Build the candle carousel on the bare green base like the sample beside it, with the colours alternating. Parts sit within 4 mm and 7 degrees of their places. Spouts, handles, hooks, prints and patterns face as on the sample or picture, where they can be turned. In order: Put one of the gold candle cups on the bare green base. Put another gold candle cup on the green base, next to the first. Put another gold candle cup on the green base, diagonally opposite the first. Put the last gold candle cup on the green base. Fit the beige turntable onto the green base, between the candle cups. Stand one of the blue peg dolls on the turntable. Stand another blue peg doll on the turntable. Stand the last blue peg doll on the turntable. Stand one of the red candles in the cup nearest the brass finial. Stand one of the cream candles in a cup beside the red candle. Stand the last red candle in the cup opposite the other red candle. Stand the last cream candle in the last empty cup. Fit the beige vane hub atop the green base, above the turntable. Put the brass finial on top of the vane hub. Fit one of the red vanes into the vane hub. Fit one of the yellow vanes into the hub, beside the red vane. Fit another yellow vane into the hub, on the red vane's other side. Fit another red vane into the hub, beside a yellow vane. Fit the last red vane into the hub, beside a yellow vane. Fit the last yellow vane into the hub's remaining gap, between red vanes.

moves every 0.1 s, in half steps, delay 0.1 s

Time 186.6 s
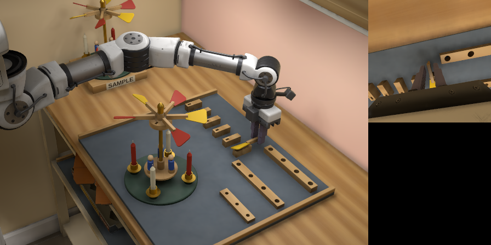C537 R556734542500600500555501417020e468669554

hold
hold
hold
hold
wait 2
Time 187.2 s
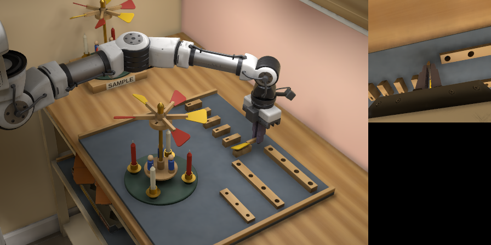C537 R556734542500600500555501417008e468669554

hold
R500482500
R500462500
R498438496e496460498
R493418493
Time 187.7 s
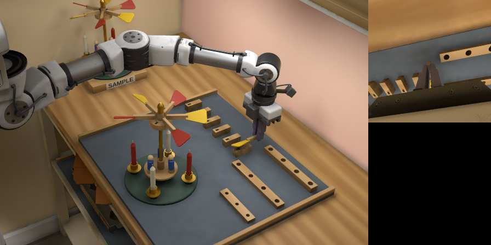C537 R556730542500600500555501417007e467667554

R486406481500496500500
R479404470500492500500
R470410457500488500500e482448506
R461418445498486500500e482448506
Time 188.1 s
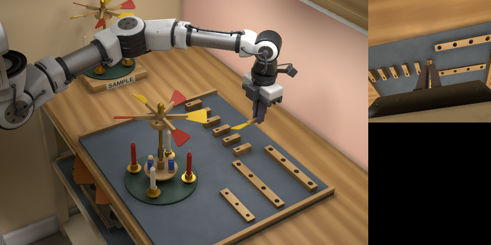C537 R553711539500600501558501418007e465657555

R454430434498484502500e476452506
R449444426500480502500
R447452420500480500500
R444456419500480500500
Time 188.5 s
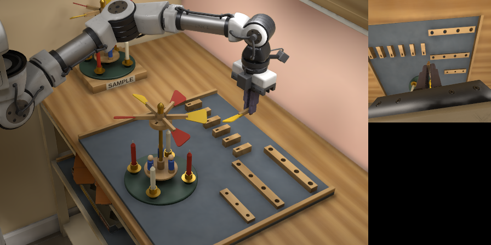C537 R544695525500600501568501426007e461646556

R444458419498478502500e485460493
R442458417498478502500e493474493
R439458421500480500500e496488496
R435458428500480500500
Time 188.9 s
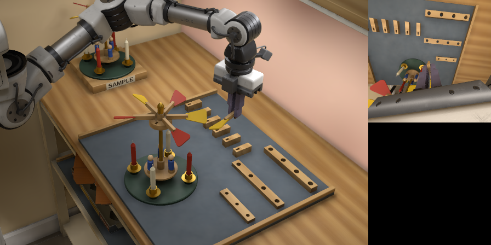C537 R532685507500600501579501438007e458639555

R428456438498482502500
R419454449498484502500e487492509
R411456472500488500500
R405462495500490500500
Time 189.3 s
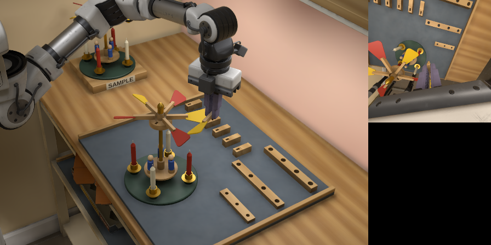C537 R513674492501600501587500451007e453635557

R401470517
R402486531
R419522533
R436554528
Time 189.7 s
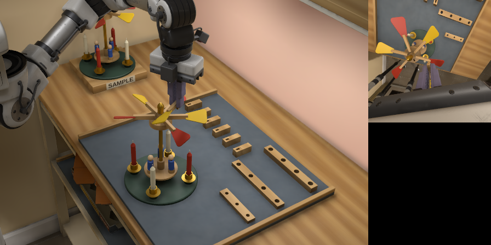C537 R495669495501600502589499454007e443633564

R463562515
R486552505e489520517
R498534502
R500516502
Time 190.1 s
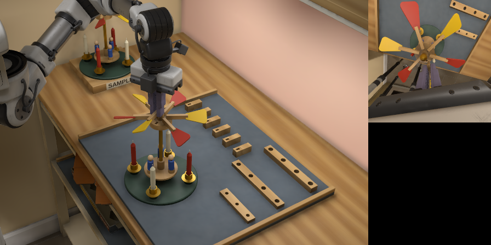C537 R486681498501600501589500453007e437639571

hold
hold
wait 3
R498502500
R496504502500498500500
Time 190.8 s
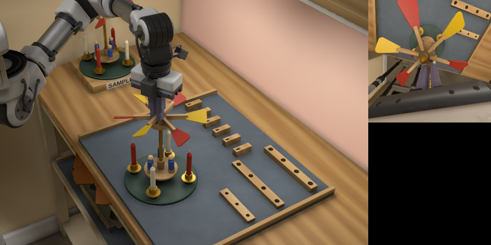C537 R486683499501600501588500453007e437639572

R494506505
R494508505500498500500
R496508502500498500500
R498508502
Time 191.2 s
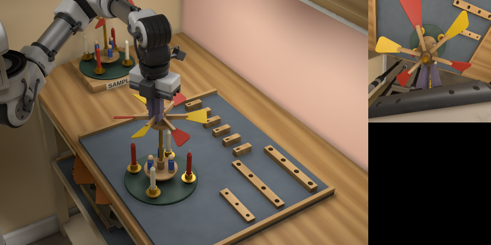C537 R484684499501600501589500455007e436640573

R500510502
R500510500
R500508500
hold
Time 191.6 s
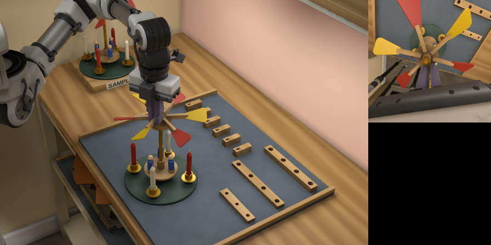C537 R484686500501600501589500455007e436641573

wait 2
R500506500
R500508500
R500512500
R500514500
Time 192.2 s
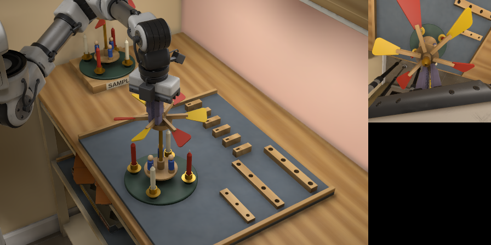C537 R484687500501600501589500455007e436641573

R500514500
R500514500
R500512500
hold
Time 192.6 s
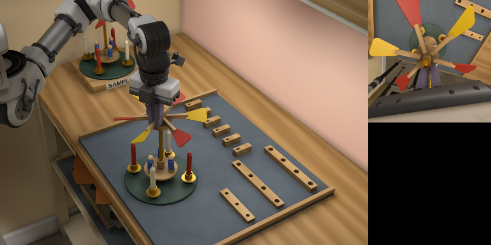C537 R484688500501600501589500455007e436642574

hold
R500510500500502502500
R498510502500506502500
R498508502500508500500
hold
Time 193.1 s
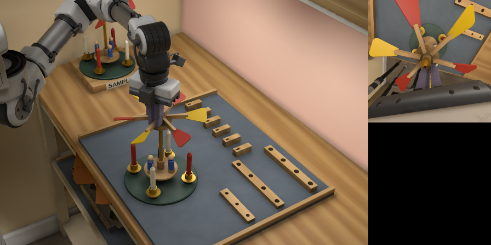C537 R484688500501600502588500453007e436642574

hold
R500504502500502502500
R498502502500504502500
R498500502500504500500
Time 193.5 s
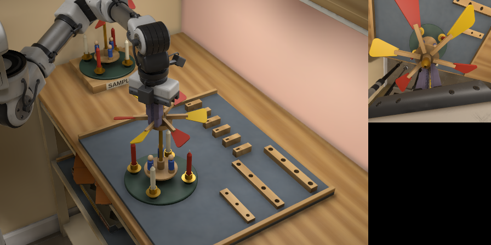C537 R484688500501600502587500451007e436642574

R500500502500502500500
hold
hold
R500500500500500500510
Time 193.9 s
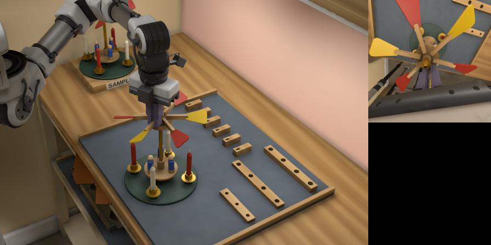C537 R484688500500600501586500449007e436643574

R500498500500498500507
R500484500
R496466500500500500514
R476452502
R452448506500500500522
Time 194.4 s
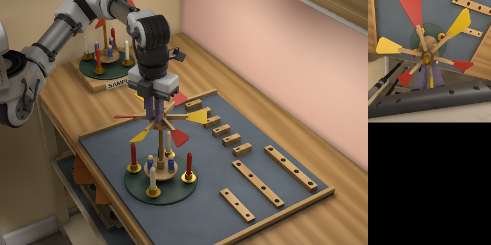C537 R483683500500600501587500450014e436642574

R426456509e447480515
R407470510500500500527
R399476511
R399478511498500502514
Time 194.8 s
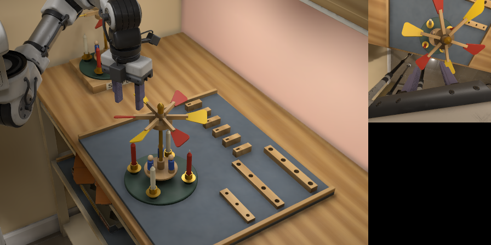C537 R466675502501600501587499450051e425638577

R399478511
R403478511498500502507
R422484507
R446490505
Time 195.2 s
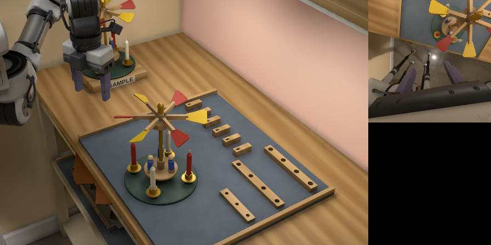C537 R445670504501600500587499450071e411640581

R472494503
R492498501
R500500500500502502500
hold
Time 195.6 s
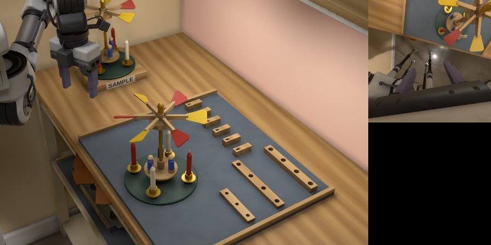C537 R440669504500600500587500450071e406640582

hold
hold
hold
hold
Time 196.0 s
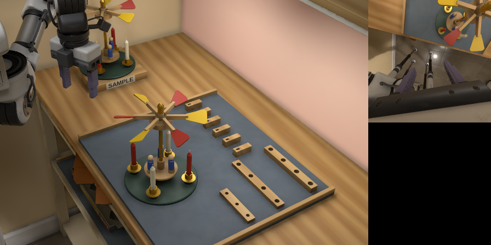C537 R440669504500600500586500450071e407640582

hold
hold
hold
hold
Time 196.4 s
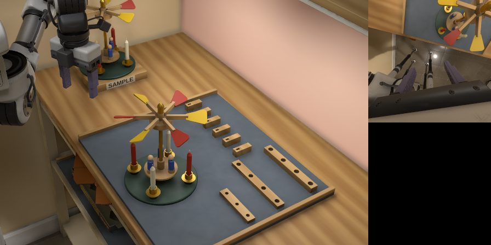C537 R440669504500600500586500450071e407640582

done
